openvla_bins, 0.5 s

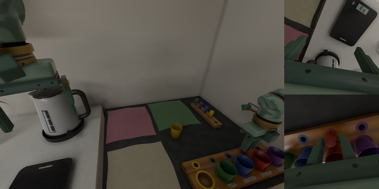R 423 208 480, 0 87 50, 97 -12 22, 34. L -226 50 273, 0 87 50, -88 24 -41, 110. Base. Head -28 30. Camera 1363, 0 -87 -50

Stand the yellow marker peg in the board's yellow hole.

122 80 150 123 130 127 85 128 128 128 128 128 128 255 128 128 128 128 128
